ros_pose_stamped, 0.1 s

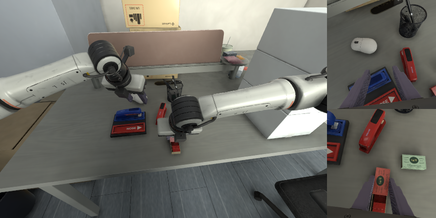R 472 -74 16, 42 0 -91, 0 -100 0, 34. L 601 68 113, 49 -15 -86, -29 -96 0, 56. Base. Head -5 41. Camera 154 -7 448, 75 -6 -66, -8 -100 0
right_pose: {position: {x: 0.4720, y: -0.0737, z: 0.0161}, orientation: {x: -0.976, y: 0.001, z: -0.217, w: 0.001}}
right_gripper: {position: 0.0344}
left_pose: {position: {x: 0.6009, y: 0.0677, z: 0.1132}, orientation: {x: 0.953, y: -0.141, z: 0.264, w: 0.039}}
left_gripper: {position: 0.0556}
base: {forward: 0.0000, left: 0.0000, turn_left: 0.000}
head: {pan: -0.079, tilt: 0.722}

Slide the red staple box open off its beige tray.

right_pose: {position: {x: 0.4719, y: -0.0735, z: 0.0160}, orientation: {x: -0.976, y: 0.001, z: -0.217, w: 0.001}}
right_gripper: {position: 0.0564}
left_pose: {position: {x: 0.6010, y: 0.0677, z: 0.1133}, orientation: {x: 0.953, y: -0.141, z: 0.264, w: 0.039}}
